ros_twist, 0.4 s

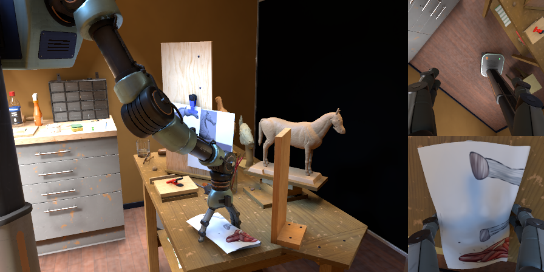R 276 -497 802, -3 1 -100, 88 -48 -3, 124, tips 0 -71 146, 12 71 147, -12 69 147. L 314 326 1377, 0 0 -100, 0 -100 0, 126, tips 0 75 145, 12 -74 147, -12 -74 147. Camera -561 -846 1353, 87 42 -25, 43 -90 -1

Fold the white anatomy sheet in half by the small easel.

right_twist: {linear: {x: 0.005, y: -0.003, z: 0.002}, angular: {x: 0.00, y: 0.00, z: 0.00}}
right_gripper: {position: 0.112}
right_thumb: {thumb_x: 0.000, thumb_y: 0.017, thumb_z: 0.007}
right_index: {index_x: 0.000, index_y: -0.012, index_z: 0.003}
right_middle: {middle_x: 0.000, middle_y: -0.011, middle_z: 0.005}
left_twist: {linear: {x: 0.000, y: 0.000, z: 0.000}, angular: {x: 0.00, y: 0.00, z: 0.00}}
left_gripper: {position: 0.126}
left_thumb: {thumb_x: 0.000, thumb_y: 0.000, thumb_z: 0.000}
left_index: {index_x: 0.000, index_y: 0.000, index_z: 0.000}
left_middle: {middle_x: 0.000, middle_y: 0.000, middle_z: 0.000}
